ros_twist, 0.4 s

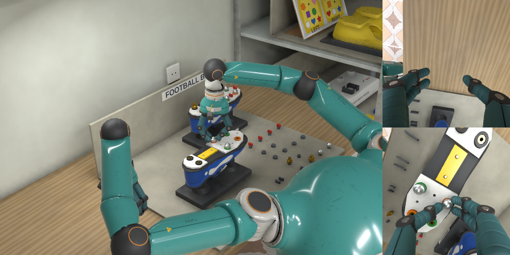R 528 64 171, 3 3 -100, 65 76 4, 14, tips 0 -14 143, 12 17 146, -12 17 146. L 349 458 177, 0 -1 -100, 91 41 0, 62, tips 0 40 145, 12 -39 146, -12 -39 147. Base. Camera -741 850 1076, 76 -42 -50, -51 -86 -5

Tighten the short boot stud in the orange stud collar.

right_twist: {linear: {x: 0.000, y: 0.000, z: 0.000}, angular: {x: 0.00, y: 0.00, z: 0.08}}
right_gripper: {position: 0.023}
right_thumb: {thumb_x: 0.000, thumb_y: -0.015, thumb_z: 0.006}
right_index: {index_x: 0.000, index_y: 0.008, index_z: 0.000}
right_middle: {middle_x: 0.000, middle_y: 0.007, middle_z: 0.003}
left_twist: {linear: {x: 0.000, y: 0.000, z: 0.000}, angular: {x: 0.00, y: 0.00, z: 0.00}}
left_gripper: {position: 0.063}
left_thumb: {thumb_x: 0.000, thumb_y: 0.000, thumb_z: 0.000}
left_index: {index_x: 0.000, index_y: 0.000, index_z: 0.000}
left_middle: {middle_x: 0.000, middle_y: 0.000, middle_z: 0.000}
cmd_vel: {linear: {x: 0.000, y: 0.000}, angular: {z: 0.000}}
